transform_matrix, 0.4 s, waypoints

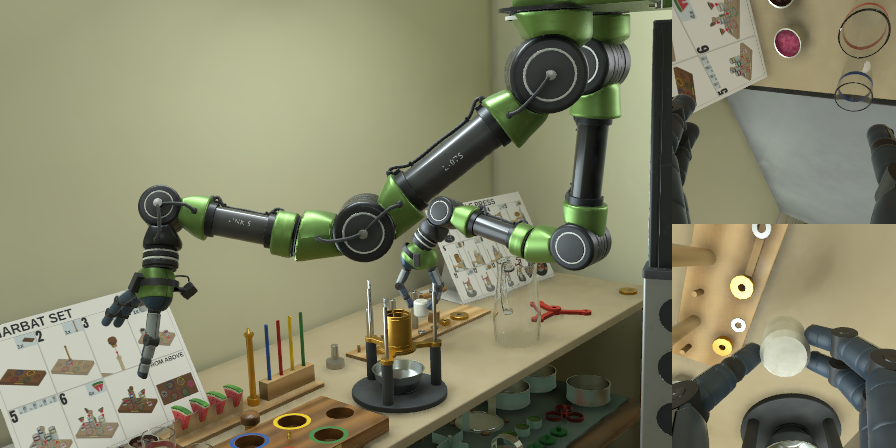R 503 -308 131, 0 0 -100, -98 -20 0, 31, tips 0 -25 145, 12 24 146, -12 23 147. L 728 505 276, 47 14 -87, -80 49 -35, 126, tips 0 75 145, 12 -74 147, -12 -74 147. Base. Camera -213 1584 744, 44 -88 -20, -90 -43 -5
right matrix: 0.200 -0.980 -0.002 0.503 -0.980 -0.200 -0.004 -0.308 0.003 0.003 -1.000 0.131; gripper: 0.031; thumb: 0.000 -0.025 0.145; index: 0.012 0.024 0.146; middle: -0.012 0.023 0.147
left matrix: -0.378 -0.799 0.469 0.728 -0.860 0.490 0.142 0.505 -0.343 -0.350 -0.872 0.276; gripper: 0.126; thumb: 0.000 0.075 0.145; index: 0.012 -0.074 0.147; middle: -0.012 -0.074 0.147
base: 0.000 0.000 0.000

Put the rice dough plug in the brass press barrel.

right matrix: 0.670 -0.742 -0.004 0.525 -0.742 -0.670 0.000 -0.173 -0.003 0.003 -1.000 0.238; gripper: 0.017; thumb: 0.000 -0.021 0.145; index: 0.012 0.021 0.146; middle: -0.012 0.020 0.146
left matrix: -0.378 -0.799 0.468 0.728 -0.860 0.490 0.142 0.505 -0.343 -0.349 -0.872 0.276
